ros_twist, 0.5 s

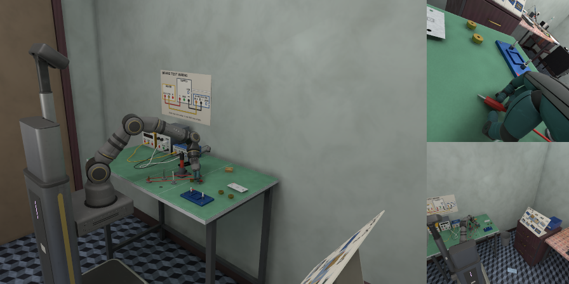R 431 -287 6, 10 -14 -99, -78 -63 1, 9, tips 14 25 91, 14 56 93, 6 37 62. Base. Camera -568 -1264 649, 71 63 -30, 67 -74 2

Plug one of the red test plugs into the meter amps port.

twist: {linear: {x: 0.014, y: 0.009, z: -0.006}, angular: {x: 0.00, y: 0.00, z: 0.00}}
gripper: {position: 0.009}
thumb: {thumb_x: 0.000, thumb_y: 0.000, thumb_z: 0.000}
index: {index_x: 0.001, index_y: -0.002, index_z: -0.002}
middle: {middle_x: 0.000, middle_y: 0.000, middle_z: 0.000}
cmd_vel: {linear: {x: 0.000, y: 0.000}, angular: {z: 0.000}}
